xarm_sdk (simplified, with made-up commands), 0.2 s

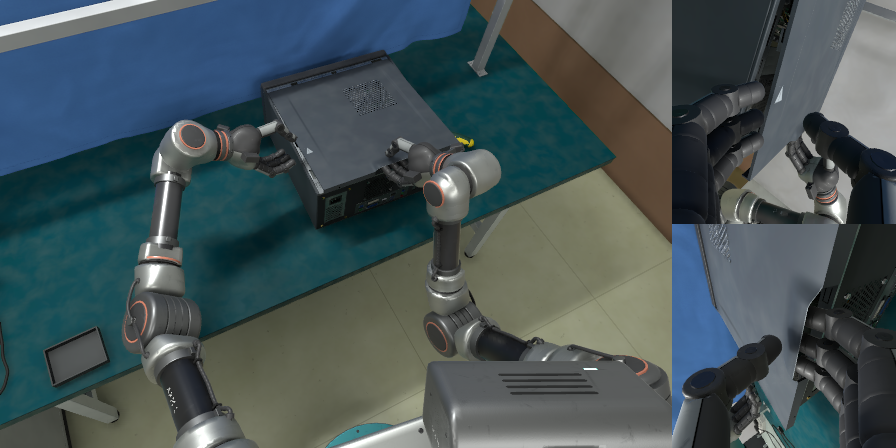R 662 -168 968, 73 29 -62, -57 -24 -79, 9, tips 0 -11 145, 23 21 146, 0 16 148, -23 15 147. L 747 53 973, 14 -86 -49, 35 -42 84, 30, tips 0 25 145, 23 -23 147, 0 -23 147, -23 -23 147. Base. Camera 103 187 1786, 46 -19 -87, -30 -95 5
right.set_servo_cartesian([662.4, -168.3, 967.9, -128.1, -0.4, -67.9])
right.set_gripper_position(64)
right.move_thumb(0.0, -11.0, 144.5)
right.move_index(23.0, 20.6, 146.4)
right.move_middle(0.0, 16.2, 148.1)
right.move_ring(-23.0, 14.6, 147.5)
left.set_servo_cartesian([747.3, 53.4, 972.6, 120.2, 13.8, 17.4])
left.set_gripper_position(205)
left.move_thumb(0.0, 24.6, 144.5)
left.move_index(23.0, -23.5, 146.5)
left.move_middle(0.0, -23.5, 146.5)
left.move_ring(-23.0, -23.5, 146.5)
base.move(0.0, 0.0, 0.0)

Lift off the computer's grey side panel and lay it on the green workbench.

right.set_servo_cartesian([665.8, -167.9, 991.6, -128.2, -0.3, -67.8])
right.set_gripper_position(0)
right.move_thumb(0.0, -7.0, 144.5)
right.move_index(23.0, 20.0, 146.4)
right.move_middle(0.0, 12.2, 146.8)
right.move_ring(-23.0, 12.2, 146.4)
left.set_servo_cartesian([749.2, 48.4, 972.6, 120.2, 13.8, 17.4])
left.set_gripper_position(207)
left.move_thumb(0.0, 24.7, 144.6)
left.move_index(23.0, -23.8, 146.6)
left.move_middle(0.0, -23.8, 146.6)
left.move_ring(-23.0, -23.8, 146.6)
base.move(0.0, 0.2, 0.0)
